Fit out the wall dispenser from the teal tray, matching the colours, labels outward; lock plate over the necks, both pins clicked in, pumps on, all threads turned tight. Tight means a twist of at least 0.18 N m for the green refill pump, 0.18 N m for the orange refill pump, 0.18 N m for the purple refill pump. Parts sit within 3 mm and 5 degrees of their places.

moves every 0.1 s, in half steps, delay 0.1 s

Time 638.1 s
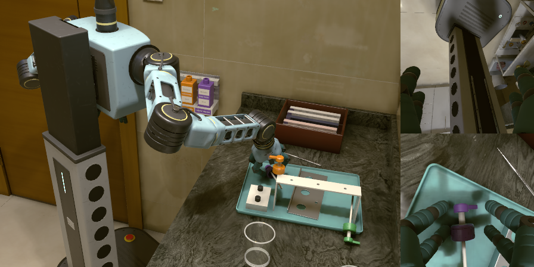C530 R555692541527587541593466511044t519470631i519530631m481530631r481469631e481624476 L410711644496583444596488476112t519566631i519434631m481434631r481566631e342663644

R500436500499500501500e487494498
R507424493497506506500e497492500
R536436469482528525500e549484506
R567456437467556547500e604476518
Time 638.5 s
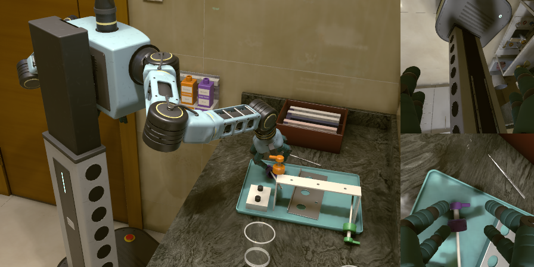C530 R558682539524590535596472506044t519470631i519530631m481530631r481469631e481622476 L410711644497583444596487476112t519566631i519434631m481434631r481566631e342663644

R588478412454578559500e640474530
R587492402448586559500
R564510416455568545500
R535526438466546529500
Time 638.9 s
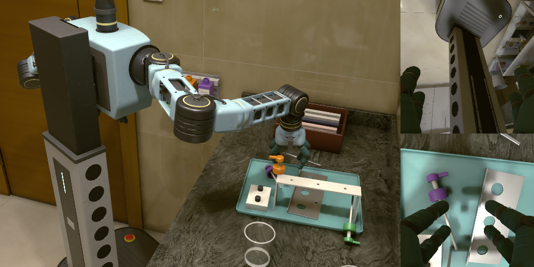C530 R570682524504600507596498471044t519470631i519530631m481530631r481469631e501618481 L410711644496583444596488476112t519566631i519434631m481434631r481566631e342663644

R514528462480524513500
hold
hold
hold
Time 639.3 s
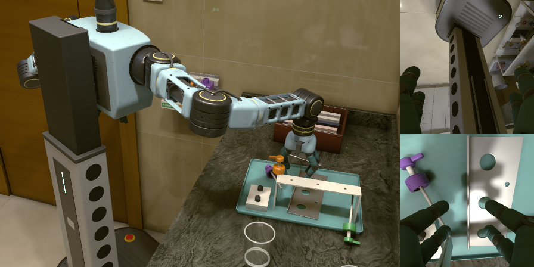C530 R571685521500600500593500464044t519470631i519530631m481530631r481469631e505618483 L410711644496583444596488476112t519566631i519434631m481434631r481566631e342663644

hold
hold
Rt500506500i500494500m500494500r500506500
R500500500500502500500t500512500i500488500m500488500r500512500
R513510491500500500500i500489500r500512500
